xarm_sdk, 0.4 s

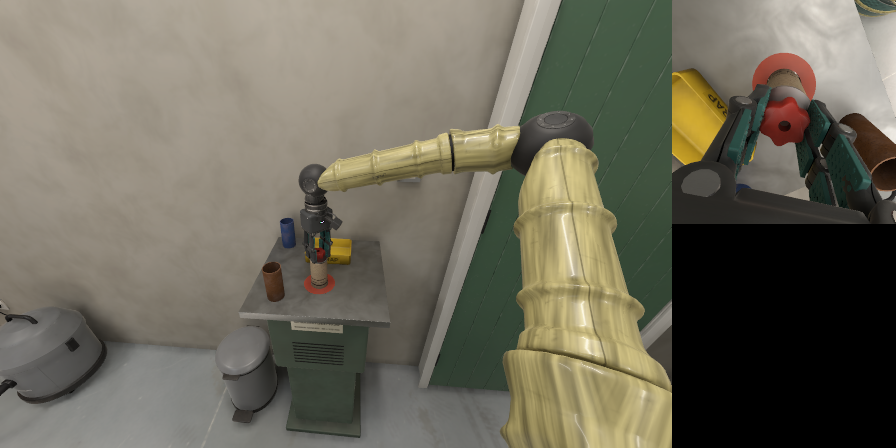R 708 -256 1008, 0 0 -100, -19 98 0, 37. Base. Head -26 30. Camera 133 -40 1454, 78 -38 -49, -44 -90 0
arm.set_servo_cartesian([708.1, -256.1, 1008.3, 179.8, 0.2, -169.1])
arm.set_gripper_position(282)
base.move(0.0, 0.0, 0.0)
head.move(-25.8, 29.5)

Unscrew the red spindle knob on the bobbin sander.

arm.set_servo_cartesian([707.0, -256.9, 1006.9, 180.2, -0.1, -166.5])
arm.set_gripper_position(488)
base.move(0.2, 0.0, 0.0)
